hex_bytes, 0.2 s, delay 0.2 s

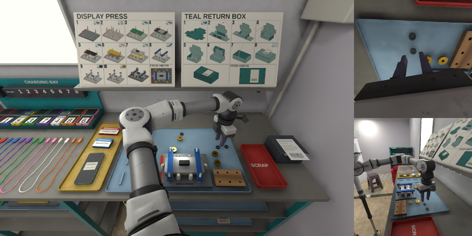R 206 510 472, -1 100 0, 26 0 -97, 32. Base. Head 0 38. Camera 563, 0 62 79, 100 0 0

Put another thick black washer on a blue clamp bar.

8017FE8AB800800800B5D800800800800800
